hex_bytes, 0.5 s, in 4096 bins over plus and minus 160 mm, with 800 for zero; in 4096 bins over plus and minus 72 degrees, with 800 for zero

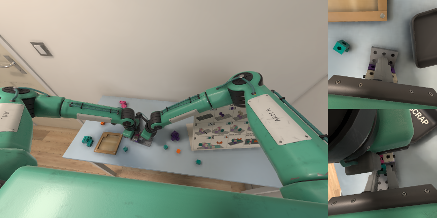R -131 657 330, -48 87 3, 31 14 94, 19. L -181 682 345, 0 100 1, 32 -1 95, 0. Base. Head 6 50. Camera 1484, 0 77 64, 100 0 0

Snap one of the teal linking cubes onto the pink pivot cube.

7D57FA7EA800800800FFF800800800800800800FEE800800800800800
